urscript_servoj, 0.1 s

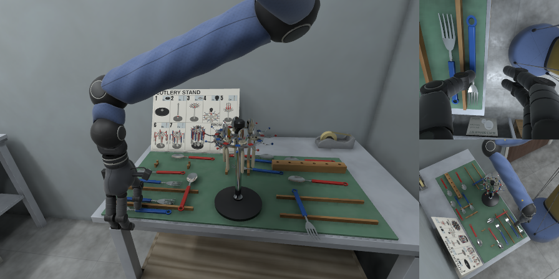R joints 70 20 -113 110 -68 -28 -2, 505 1 36, 0 0 -100, -100 -1 0, 54, tips 0 -39 177, 15 38 178, -15 38 178. Torso joints 896. Base. Camera 76 -320 504, 88 16 -44, 15 -99 -5
servoj([1.2231, 0.3448, -1.9663, 1.9195, -1.1937, -0.4882, -0.0322])
rq_move(164)
set_thumb([0.000, -0.039, 0.177])
set_index([0.015, 0.038, 0.178])
set_middle([-0.015, 0.038, 0.178])
set_torso([0.896])
set_base([0.000, 0.000, 0.0000])

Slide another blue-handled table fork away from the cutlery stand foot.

servoj([1.2224, 0.3441, -1.9652, 1.9158, -1.1928, -0.4843, -0.0352])
rq_move(162)
set_thumb([0.000, -0.040, 0.177])
set_base([0.000, 0.000, 0.0001])
